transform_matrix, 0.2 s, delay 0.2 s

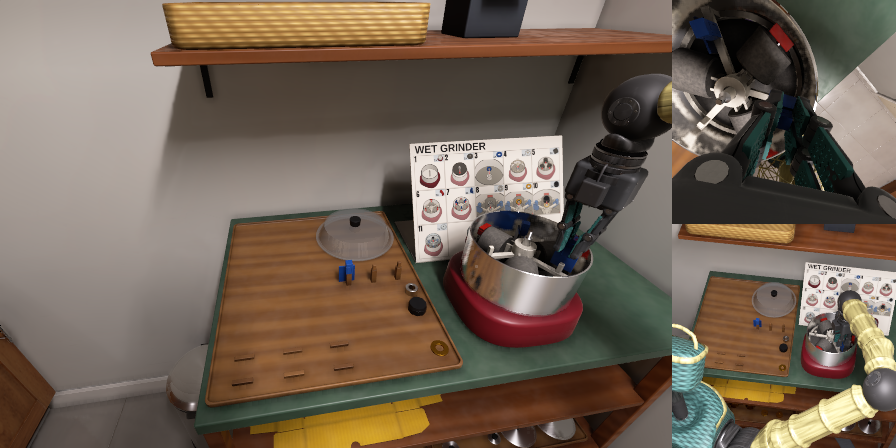R 658 -341 210, 0 0 -100, -72 -69 0, 14. Base. Head 8 34. Camera 138 11 565, 82 11 -56, 14 -99 0
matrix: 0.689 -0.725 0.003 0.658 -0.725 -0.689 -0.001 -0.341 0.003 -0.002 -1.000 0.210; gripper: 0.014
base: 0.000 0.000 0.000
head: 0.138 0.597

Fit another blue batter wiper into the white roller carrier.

matrix: 0.689 -0.725 0.003 0.657 -0.725 -0.689 -0.001 -0.340 0.003 -0.002 -1.000 0.208; gripper: 0.000
head: 0.136 0.597
